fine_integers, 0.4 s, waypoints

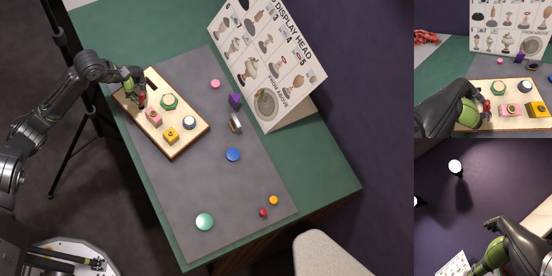R 403 -117 411, 19 98 -3, 95 -18 28, 96, tips 15 -12 123, 21 106 124, 4 106 125, -13 107 122, -28 104 102. L 286 581 101, 34 -38 -86, -39 -89 24, 7, tips 15 -28 125, 16 -55 126, 7 -45 63, -10 -42 56, -22 -41 51. Base. Camera 511 -65 1486, -1 36 -93, 99 12 3
40272,-11721,41092,-12503,-13637,-15265,9600,1494,-1203,12307,2111,10563,12425,394,10632,12533,-1255,10667,12163,-2814,10435,10223,28562,58093,10141,27077,-4813,5953,705,1518,-2819,12451,1615,-5535,12610,671,-4511,6269,-989,-4200,5623,-2173,-4092,5132,0,0,0

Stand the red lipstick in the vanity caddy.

40256,-11723,41097,-12494,-13633,-15275,9600,1492,-1200,12307,2112,10562,12425,393,10631,12533,-1256,10666,12164,-2815,10434,10224,28637,58105,9407,27101,-4760,5943,0,1703,-4667,11899,1992,-3559,11803,670,-4517,6267,-1039,-4152,5682,-2104,-4014,5202,15,15,2
